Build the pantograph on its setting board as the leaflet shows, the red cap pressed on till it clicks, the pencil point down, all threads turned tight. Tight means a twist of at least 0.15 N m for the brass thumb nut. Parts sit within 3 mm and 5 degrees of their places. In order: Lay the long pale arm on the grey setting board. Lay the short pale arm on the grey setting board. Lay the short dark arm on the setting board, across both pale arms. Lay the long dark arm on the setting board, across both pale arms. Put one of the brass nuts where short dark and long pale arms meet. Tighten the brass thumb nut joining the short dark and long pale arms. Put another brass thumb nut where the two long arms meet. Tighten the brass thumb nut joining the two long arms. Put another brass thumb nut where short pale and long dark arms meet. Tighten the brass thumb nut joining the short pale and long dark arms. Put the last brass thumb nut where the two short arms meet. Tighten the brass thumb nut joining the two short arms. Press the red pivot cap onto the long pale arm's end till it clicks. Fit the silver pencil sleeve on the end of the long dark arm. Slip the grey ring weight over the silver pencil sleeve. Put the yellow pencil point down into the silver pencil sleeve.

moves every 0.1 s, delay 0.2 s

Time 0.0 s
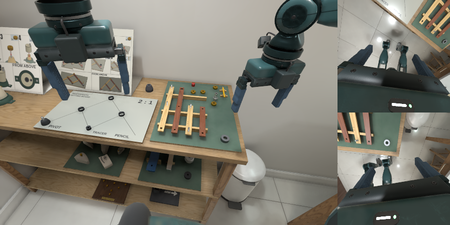C541 R557569335500600500598500518110e608496282 L463548319500600500598500517110e400502278 E490542

hold
R500498500 L500498500
R500493500e500493500 L500493500e500493500
R500485500e500485500 L500485500e500485500
R500478500e500479500 L500478500e500479500
R500474500e500477499 L500474500e501477500
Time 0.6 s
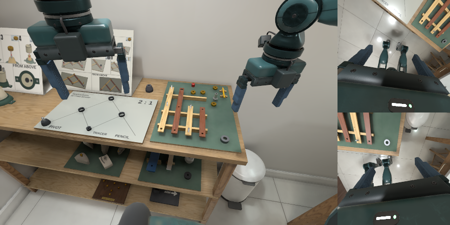C541 R557569335500600500598500518110e608496282 L463548319500600500598500518110e400502278 E490542

R500474500e500477499 L500474500e501476500
R500477500e500477500 L500477500e500477500
R500478500e500477500 L500478500e500478500
R500478500e500477500 L500478500e500478500
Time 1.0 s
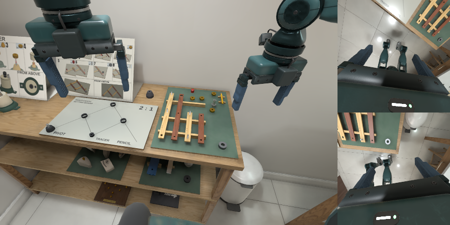C541 R557568335500600501598500518110e608496282 L463547319500600500598500518110e400501278 E490542

R500477500e500478500 L500477500e500478500
R500478500e500478500 L500478500e500478500
R500479500e500479500 L500479500e500478500
R500479500e500479500 L500480500e500478500
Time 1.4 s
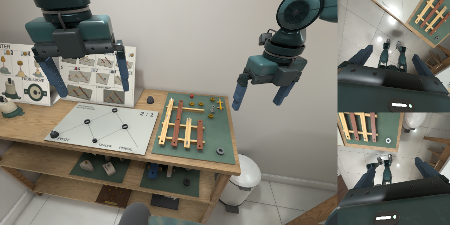C541 R557568335500600501598500518110e608496282 L463546319500600500598500518110e400501278 E490542

R500481500e500479501 L500481500e500479500
R500485500e500480502 L500485500e499481501
R500492500e500487501 L500492500e499488501
hold
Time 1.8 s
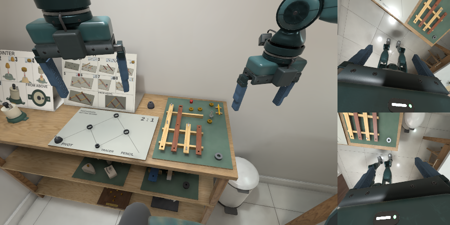C541 R557568335500600501598500518110e608497282 L463547319500600500598500517110e400502278 E490542

hold
hold
hold
R506507496500504500460 L494508499499502502500
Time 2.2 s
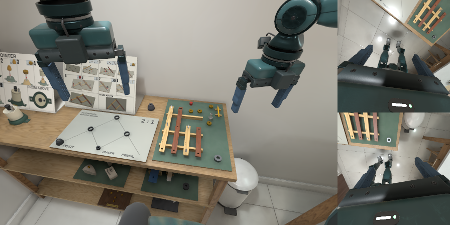C541 R557570335500600500598500518110e607496282 L463548319500600500598500518110e400502278 E490542

R514516491500508500460 L488519498498505504500
R528522484500515500460 L481534497498506506500
R539523480500521500460 L476544496498506507500
R544523478500525500460 L472554495498504509500e487519500
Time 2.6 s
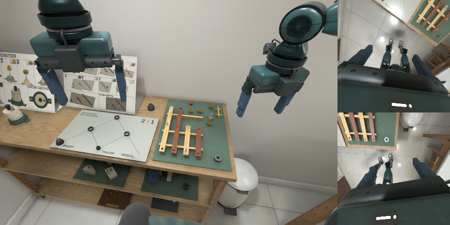C541 R563575332500600501600500507091e612500278 L458556319495600498599505512110e397505279 E490542

R542520480500524500460 L472559496499501509500e489519501
R533515485500519500465 L473561496500497509500e491521503
R523510490499513499500 L475562496501495508500e493523505
R512505494499507499500e506511491 L476563496501493508500e495524506
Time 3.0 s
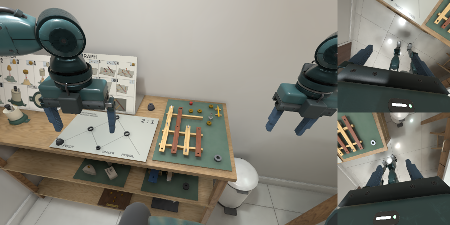C541 R579583324499600501597502475055e625514265 L447579317483598496598517510110e393513279 E490542

L478562495501491507500e499525508
L480562494502490507500e501527509
L481562493502489507500e502528509
L482562492502487506500e505531510
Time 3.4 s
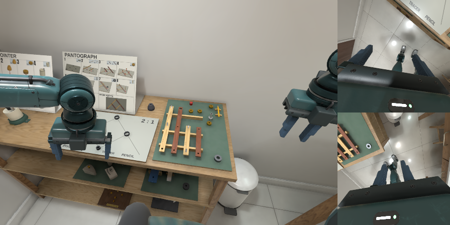C541 R582585323499600501595501469038e627516263 L438606315473596495594527522110e392524283 E490542

L483562491503485506500
L485562489503485506500
L486563487502484506500e503547502
L487564485502483506500e504550499
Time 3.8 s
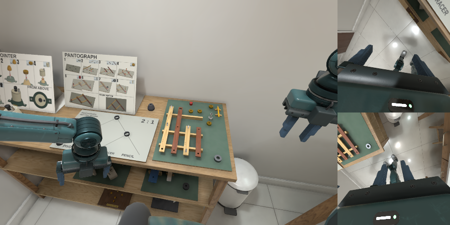C541 R582585323500600500595500469038e627516263 L431632311466594492584534542110e394539286 E490542

L488564482503482506500e505555494
L491562481503482506500e509552493
L492562478503481506500e513548493
L494561476503481506500e517544493
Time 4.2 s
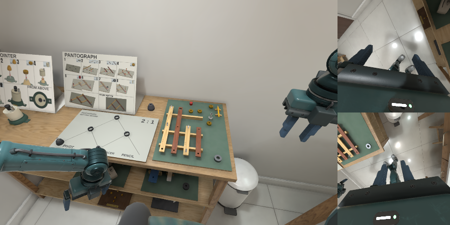C541 R582585323500600500595500469038e627516263 L426659304461591485567540562110e397560285 E490542

L495560474503480506500e519543491
L498559471503480506500e521543488
L499558468503480506500e523542485
L502557464503481506500
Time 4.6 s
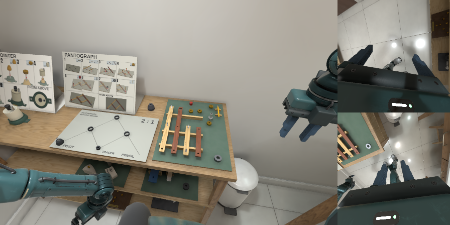C541 R582584323500600500595500469038e627516263 L424684294458588476542542580110e405578281 E490542

L503554463504481506500
L506551460504481506500
L508548457503481506500
L509541459503484505500
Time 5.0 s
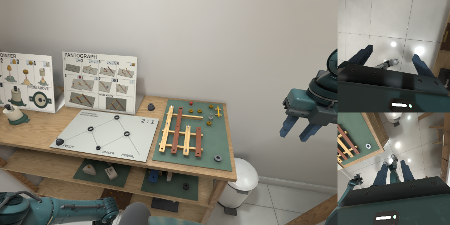C541 R582584323500600500595500469038e627516263 L425707278459585467514541590110e416596272 E490542

L508534462503487505500
L506524472502491504500
L505516482501494502500
L503508491501497501500
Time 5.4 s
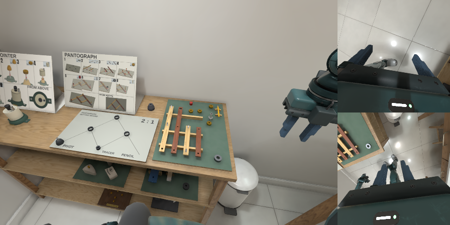C541 R582584323500600500595500469038e627516263 L429722263460583461492539592110e429608261 E490542

hold
hold
hold
hold
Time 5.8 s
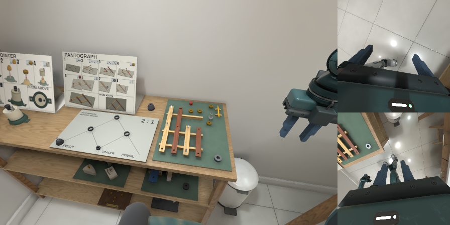C541 R582584323500600500595500469038e627516263 L430724260460583461489538592110e432609259 E490542

hold
B501500503
B502500510
B505500521
B507499533
R500500501 B510499545
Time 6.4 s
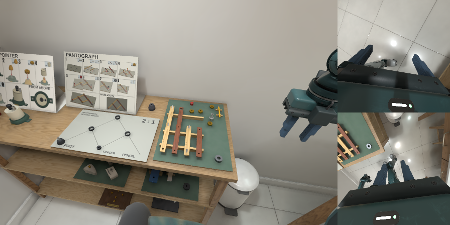C541 R582584323500600500595500469038e626516265 L430724260460583461489538592110e431609258 E490542

B512499554
B515500562
B516500569
B517499575
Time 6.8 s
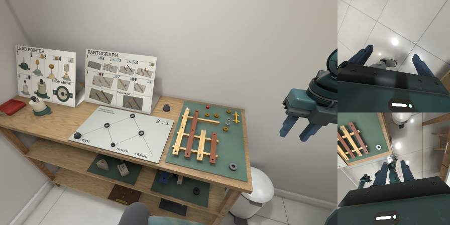C541 R582584323500600500595500469038e625516267 L430724260460583461489538592110e431609258 E490542

B518499581
B519499583
B519500582
B518500582
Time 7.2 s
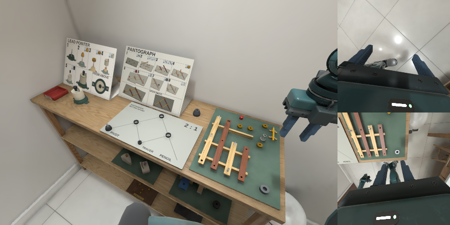C541 R582584323500600500595500469038e625516268 L430724260460583461489538592110e431609258 E490542

B517500579
B516499574
B516499569
B514499561
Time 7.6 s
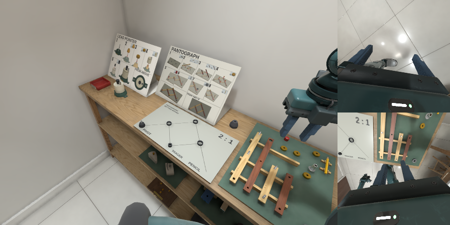C541 R582584323500600500595500469038e625516267 L430724260460583461490538592110e431609258 E490542

B512500552
B510500542
B507500532
B504499520
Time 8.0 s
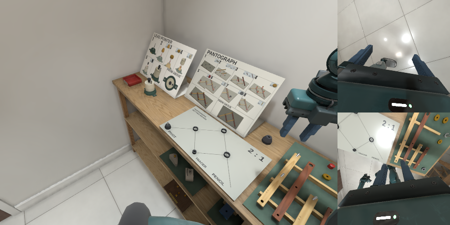C541 R582584323500600500595500469038e626516265 L430724260460583461490538592110e431609258 E490542

hold
hold
hold
hold
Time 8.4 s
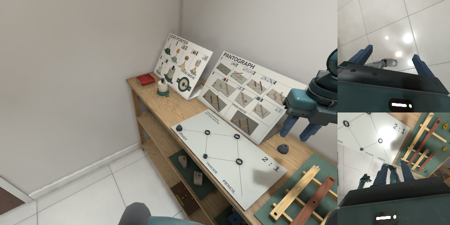C541 R582584323500600500595500469038e627516263 L430724260460583461490538592110e432609259 E490542

hold
E492501
E468504
E435508
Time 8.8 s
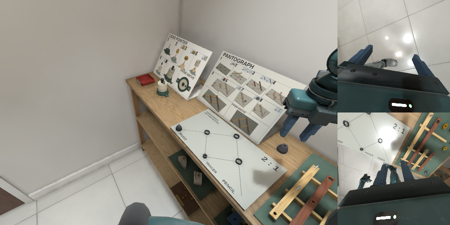C541 R582584323500600500595500469038e626516264 L430724260460583461489538592110e432609258 E490542

E404512
E385514
E385514
E405512
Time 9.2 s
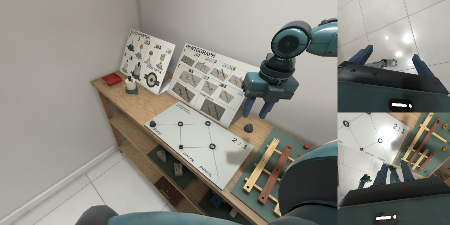C543 R555584342500600500600500495038e613516296 L424723241472583452465538586110e427608240 E475544

E439508
hold
hold
hold
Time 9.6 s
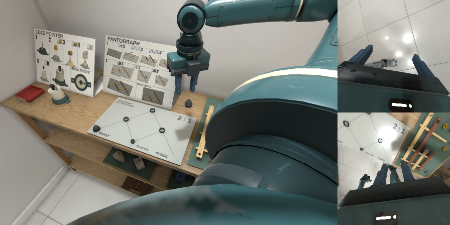C546 R508583355500600500594500534038e580515335 L426722212492583445435538566110e429607213 E452546

hold
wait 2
R506508498500503500500
R512518496500507500500
R519529493500512500500
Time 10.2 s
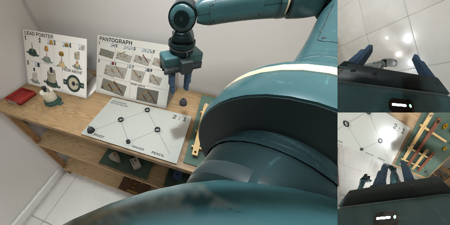C546 R506583356500600500594500535038e578515336 L426722211493583445435538565110e429607212 E452546

R524538491500515500500
R529546489500519500500
R530551489500521500500
R529554490500523500500
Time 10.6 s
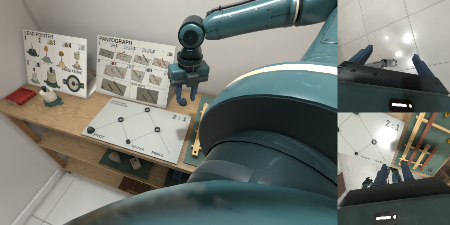C546 R515596352500600500598500518038e583513332 L426722211493583445435538565110e429607212 E452546

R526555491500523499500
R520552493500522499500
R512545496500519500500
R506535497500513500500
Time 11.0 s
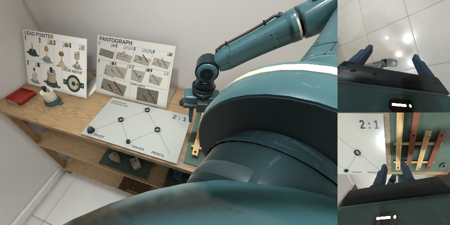C546 R526619348500600500599500485038e582517334 L426722211493583445435538565110e429607212 E452546

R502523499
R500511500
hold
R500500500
